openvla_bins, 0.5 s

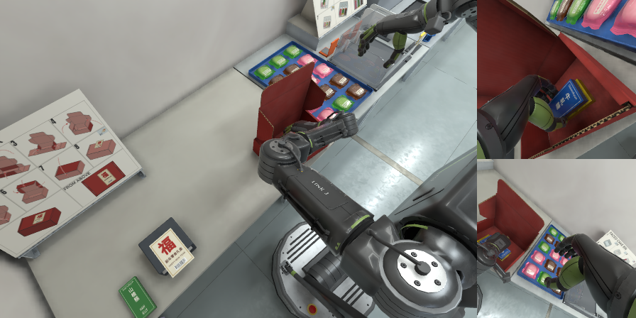R 384 -287 691, 0 49 87, -73 -60 33, 60, tips 15 9 124, 21 84 125, 4 85 125, -12 85 122, -28 87 109. L 213 -56 922, -28 63 73, 59 71 -39, 51, tips 15 -13 124, 20 -79 125, 5 -79 125, -12 -73 122, -27 -88 109. Base. Camera 1597, 0 -48 -87

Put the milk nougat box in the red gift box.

128 128 128 128 128 128 161 128 128 128 128 128 128 128 128 128 128 128 128 128 128 128 128 128 128 128 128 128 181 127 150 130 128 112 129 127 115 129 128 116 128 128 123 126 128 128 128
